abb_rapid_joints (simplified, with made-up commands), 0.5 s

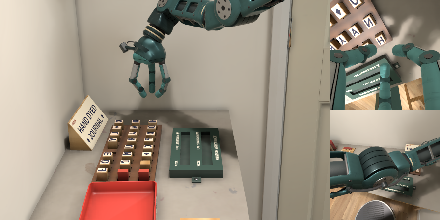R joints 74 54 35 39 -83 96, 302 -529 124, 0 -1 -100, -99 -12 0, 30, tips 0 -24 152, 20 11 152, -20 11 152. Torso joints 735. Camera 713 736 601, -31 -87 -37, -94 35 -3
MoveAbsJ [74.2,53.6,35.4,39.5,-83.1,96.1], v10, fine, tool0;
g_MoveTo 29.6;
Set_thumb [0.0,-23.9,152.5];
Set_index [19.6,11.3,152.3];
Set_middle [-19.7,11.4,152.2];
Set_torso [734.9];

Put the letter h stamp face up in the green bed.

MoveAbsJ [69.9,39.8,55.8,30.1,-78.1,96.7], v200, fine, tool0;
g_MoveTo 35.1;
Set_thumb [0.0,-25.7,152.9];
Set_index [22.5,13.4,152.4];
Set_middle [-22.3,13.2,152.4];
